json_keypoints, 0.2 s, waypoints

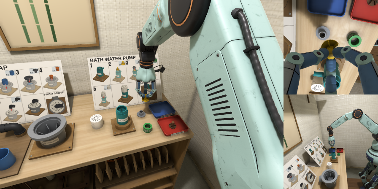R 533 -169 157, -1 -1 -100, -83 56 0, 7, tips 0 -12 145, 11 6 146, -8 5 146. Base. Camera 64 162 550, 69 -45 -57, -53 -85 3
{"arm": {"points": [534.3, -166.8, 276.8, 544.7, -176.1, 156.9, 522.1, -160.9, 156.8], "thumb": [0.0, -12.2, 145.4], "index": [11.3, 5.6, 145.9], "middle": [-8.4, 5.3, 145.9]}, "base": [0.0, 0.0, 0.000]}

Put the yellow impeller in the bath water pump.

{"arm": {"points": [536.8, -105.6, 281.8, 549.6, -113.3, 161.8, 521.9, -99.5, 161.9], "thumb": [0.0, 6.9, 134.3], "index": [-14.5, -7.6, 127.5], "middle": [14.6, -9.7, 127.9]}, "base": [-0.1, 0.1, 0.000]}
